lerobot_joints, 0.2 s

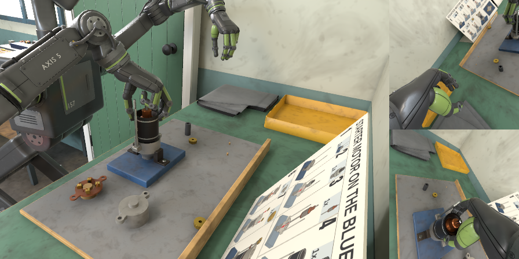R joints 101 56 -64 118 91 -87 35, 422 -175 154, 1 0 -100, 87 49 0, 50, tips 16 14 124, 24 79 125, 6 79 125, -10 43 56, -22 42 51. L joints -41 138 62 77 129 -69 -10, 529 210 239, 0 0 -100, -76 65 0, 33, tips 15 -23 125, 24 -70 125, 6 -71 125, -10 -40 66, -22 -39 59. Torso joints 256. Base. Camera 678 -728 427, -21 87 -46, 96 26 5
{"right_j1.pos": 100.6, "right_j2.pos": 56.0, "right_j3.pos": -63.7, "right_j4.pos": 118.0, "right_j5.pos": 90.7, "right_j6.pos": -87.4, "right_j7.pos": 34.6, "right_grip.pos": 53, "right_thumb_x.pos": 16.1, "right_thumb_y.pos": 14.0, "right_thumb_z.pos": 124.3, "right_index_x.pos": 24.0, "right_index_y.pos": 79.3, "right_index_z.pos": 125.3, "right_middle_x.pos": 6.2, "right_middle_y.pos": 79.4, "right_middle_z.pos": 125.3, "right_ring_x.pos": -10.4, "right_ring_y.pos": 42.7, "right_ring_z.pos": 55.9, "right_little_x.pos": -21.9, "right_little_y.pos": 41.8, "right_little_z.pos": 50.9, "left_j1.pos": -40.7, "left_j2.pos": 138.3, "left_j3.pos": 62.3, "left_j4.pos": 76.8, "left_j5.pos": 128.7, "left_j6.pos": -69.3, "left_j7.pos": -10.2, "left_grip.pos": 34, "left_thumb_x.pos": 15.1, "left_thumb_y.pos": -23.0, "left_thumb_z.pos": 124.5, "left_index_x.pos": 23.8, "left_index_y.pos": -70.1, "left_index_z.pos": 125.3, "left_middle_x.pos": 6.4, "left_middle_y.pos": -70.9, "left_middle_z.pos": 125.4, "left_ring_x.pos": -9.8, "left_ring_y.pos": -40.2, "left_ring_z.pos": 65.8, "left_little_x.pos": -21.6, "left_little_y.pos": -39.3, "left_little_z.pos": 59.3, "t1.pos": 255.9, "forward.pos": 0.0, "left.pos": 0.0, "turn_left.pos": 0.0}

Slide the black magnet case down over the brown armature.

{"right_j1.pos": 99.8, "right_j2.pos": 56.3, "right_j3.pos": -63.8, "right_j4.pos": 118.8, "right_j5.pos": 90.1, "right_j6.pos": -86.8, "right_j7.pos": 34.9, "right_grip.pos": 37, "right_thumb_x.pos": 17.0, "right_thumb_y.pos": 38.0, "right_thumb_z.pos": 120.3, "right_index_x.pos": 22.3, "right_index_y.pos": 67.4, "right_index_z.pos": 123.5, "right_middle_x.pos": 6.3, "right_middle_y.pos": 68.4, "right_middle_z.pos": 123.2, "right_ring_x.pos": -10.6, "right_ring_y.pos": 43.0, "right_ring_z.pos": 55.8, "right_little_x.pos": -21.5, "right_little_y.pos": 41.7, "right_little_z.pos": 50.8, "left_j1.pos": -40.7, "left_j2.pos": 138.3, "left_j3.pos": 62.3, "left_j4.pos": 76.8, "left_j5.pos": 128.7, "left_j6.pos": -69.3, "left_j7.pos": -10.2, "left_grip.pos": 34, "left_thumb_x.pos": 15.2, "left_thumb_y.pos": -23.1, "left_thumb_z.pos": 124.5, "left_index_x.pos": 23.6, "left_index_y.pos": -70.4, "left_index_z.pos": 125.3, "left_middle_x.pos": 6.4, "left_middle_y.pos": -71.2, "left_middle_z.pos": 125.7, "left_ring_x.pos": -9.8, "left_ring_y.pos": -40.8, "left_ring_z.pos": 64.9, "left_little_x.pos": -21.2, "left_little_y.pos": -39.4, "left_little_z.pos": 58.5, "t1.pos": 255.9, "forward.pos": 0.0, "left.pos": 0.0, "turn_left.pos": 0.0}
